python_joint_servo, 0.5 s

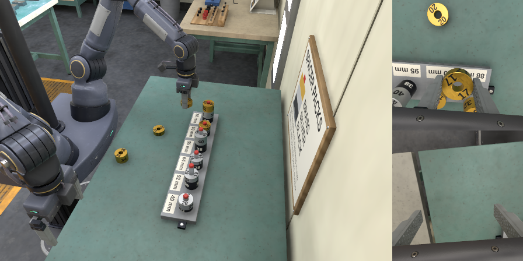R joints 16 -4 -12 103 -19 72 -24, 311 -431 1063, 0 0 -100, 0 100 0, 110. L joints -12 28 1 96 -22 62 24, 468 155 985, 0 0 -100, 1 100 0, 44. Torso joints 511. Base. Camera 670 -739 1666, -13 73 -67, 98 19 1
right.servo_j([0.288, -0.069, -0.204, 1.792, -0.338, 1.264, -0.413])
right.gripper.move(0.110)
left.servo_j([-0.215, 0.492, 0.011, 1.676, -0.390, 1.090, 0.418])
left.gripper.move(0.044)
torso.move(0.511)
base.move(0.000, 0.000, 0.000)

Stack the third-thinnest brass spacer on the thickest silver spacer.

right.servo_j([0.288, -0.069, -0.204, 1.792, -0.337, 1.264, -0.414])
left.servo_j([-0.366, 0.748, 0.056, 1.283, -0.376, 1.273, 0.477])
left.gripper.move(0.025)
